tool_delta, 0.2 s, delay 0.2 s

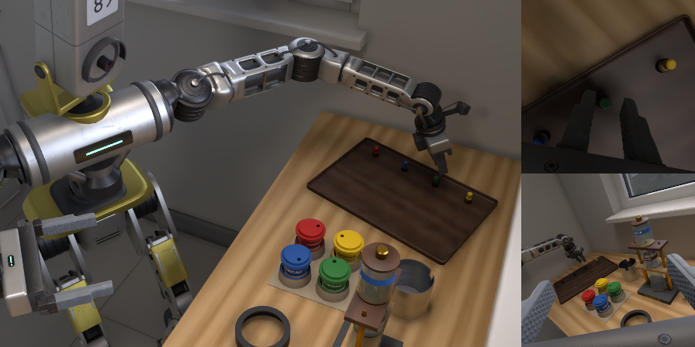R -232 635 573, 93 7 37, 35 14 -92, 110. L 439 953 1148, 35 94 3, 9 0 -100, 26. Base. Camera 1025, 0 65 76, 100 0 0

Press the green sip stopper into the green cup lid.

R500500500 L488501531 B500500500
